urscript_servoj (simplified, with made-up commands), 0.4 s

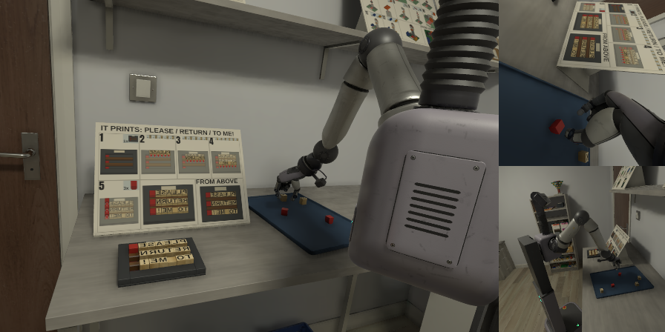R joints 155 33 -40 120 -62 24 -9, 396 -421 74, 10 -32 -94, 96 29 0, 17, tips 13 18 105, 13 60 106, 5 37 62, -9 34 56. Torso joints 821. Base. Camera 74 439 379, 46 -86 -23, -86 -49 10
servoj([2.7071, 0.5709, -0.6931, 2.0993, -1.0825, 0.4196, -0.1582])
rq_move(200)
set_thumb([0.013, 0.018, 0.105])
set_index([0.013, 0.060, 0.106])
set_middle([0.005, 0.037, 0.062])
set_ring([-0.009, 0.034, 0.056])
set_torso([0.821])
set_base([0.000, 0.000, 0.0000])

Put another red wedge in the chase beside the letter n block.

servoj([2.5343, 0.6126, -0.6480, 2.0322, -0.9453, 0.5040, -0.2406])
set_thumb([0.013, 0.019, 0.105])
set_ring([-0.009, 0.034, 0.055])
set_base([0.000, 0.000, 0.0004])
